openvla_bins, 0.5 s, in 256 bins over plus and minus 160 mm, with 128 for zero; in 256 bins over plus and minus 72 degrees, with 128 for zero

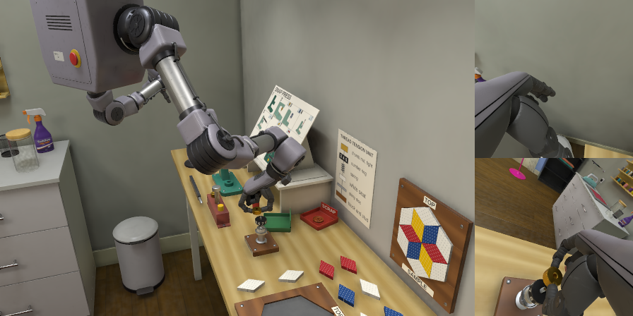R 59 169 1254, 4 91 41, -99 -2 15, 12, tips 15 27 108, 22 63 110, 5 45 63, -12 42 56, -28 39 51. L -363 -281 1898, 24 71 66, 78 27 -56, 96, tips 15 12 123, 26 -105 124, 5 -106 125, -16 -106 122, -40 -102 103. Camera 779, -4 -92 -40

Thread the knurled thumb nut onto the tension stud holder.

134 134 132 128 123 125 0 128 128 128 128 128 128 128 128 128 128 128 128 128 128 128 128 128 128 128 128 128 255 128 128 128 128 128 128 128 128 128 128 128 128 128 128 128
